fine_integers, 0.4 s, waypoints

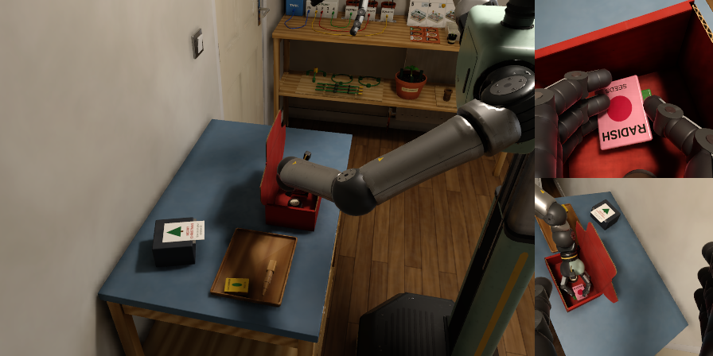R 475 -161 569, 59 55 -59, 81 -42 41, 126, tips 0 -75 145, 23 74 147, 0 74 147, -23 74 147. L 533 -63 44, -3 -76 -65, -93 26 -25, 29, tips 0 27 145, 23 -19 146, 0 -20 145, -23 -28 147. Base. Camera 363 1121 977, 19 -77 -61, -97 -23 -1
47513,-16130,56925,-21726,-16320,-13725,12610,0,-7532,14508,2303,7364,14674,0,7364,14674,-2303,7364,14674,53329,-6257,4385,13861,-20540,9108,2865,0,2650,14510,2303,-1933,14569,0,-1985,14549,-2303,-2805,14723,0,0,0

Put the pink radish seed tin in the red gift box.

47514,-16145,56920,-21724,-16332,-13739,12610,0,-7528,14510,2303,7360,14675,0,7360,14675,-2303,7360,14675,53375,-6268,4635,13859,-20542,9105,3077,0,2768,14510,2303,-1963,14575,0,-2085,14549,-2303,-2913,14725,4,1,-2
